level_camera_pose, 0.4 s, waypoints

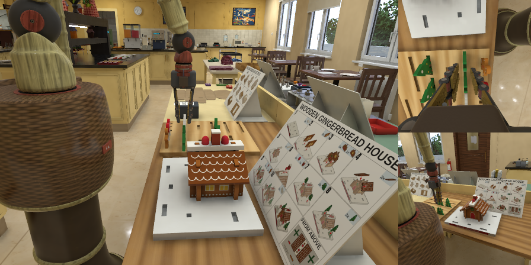R -57 298 957, -1 100 -2, -100 -1 -5, 28. Base. Camera 445, 0 35 94, 100 -1 0
R486575489499600498400499495028 B500500500

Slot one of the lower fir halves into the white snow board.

R485597489500600500400500496028
